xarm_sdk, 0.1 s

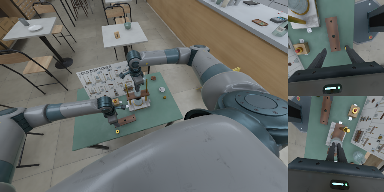R 502 -168 225, 0 0 -100, 100 -1 0, 11. L 404 50 97, 0 0 -100, -99 12 0, 83. Base. Camera 117 -31 803, 46 -23 -86, -44 -90 0
right.set_servo_cartesian([502.0, -167.5, 225.5, -179.7, -0.1, 89.5])
right.set_gripper_position(70)
left.set_servo_cartesian([403.5, 50.4, 96.5, -180.0, -0.2, -97.0])
left.set_gripper_position(548)
base.move(0.0, 0.0, 0.0)

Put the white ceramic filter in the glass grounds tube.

right.set_servo_cartesian([501.3, -167.0, 220.0, -179.8, -0.2, 89.6])
right.set_gripper_position(2)
base.move(0.0, -0.1, 0.0)
